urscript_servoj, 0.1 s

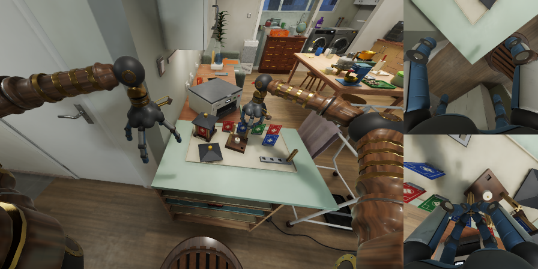R joints 42 89 -91 83 89 -89 -28, 783 -270 156, 0 0 -100, 36 93 0, 8, tips 0 -13 178, 14 0 178, 0 15 178, -14 0 178. L joints 60 98 -76 129 105 -95 160, 515 232 297, 0 0 -100, 0 -100 0, 195, tips 0 110 179, 110 0 179, 0 -110 179, -110 0 179. Torso joints 259. Base. Camera 119 4 727, 71 3 -71, 5 -100 0
servoj([0.7356, 1.5513, -1.5795, 1.4517, 1.5515, -1.5579, -0.4871]) # right
rq_move(244) # right
set_thumb([0.000, -0.013, 0.178]) # right
set_index([0.014, 0.000, 0.178]) # right
set_middle([0.000, 0.015, 0.178]) # right
set_ring([-0.014, 0.000, 0.178]) # right
servoj([1.0531, 1.7174, -1.3269, 2.2505, 1.8359, -1.6646, 2.7977]) # left
rq_move(0) # left
set_thumb([0.000, 0.110, 0.179]) # left
set_index([0.110, 0.000, 0.179]) # left
set_middle([0.000, -0.110, 0.179]) # left
set_ring([-0.110, 0.000, 0.179]) # left
set_torso([0.259])
set_base([0.000, 0.000, 0.0000])

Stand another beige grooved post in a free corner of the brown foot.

servoj([0.7351, 1.5467, -1.5919, 1.4493, 1.5480, -1.5457, -0.4889]) # right
rq_move(255) # right
set_thumb([0.000, 0.013, 0.159]) # right
set_index([-0.023, 0.000, 0.149]) # right
set_middle([0.000, -0.022, 0.149]) # right
set_ring([0.023, 0.000, 0.148]) # right
servoj([1.0531, 1.7142, -1.3325, 2.2525, 1.8300, -1.6619, 2.7984]) # left
set_torso([0.262])
set_base([0.000, 0.000, 0.0003])
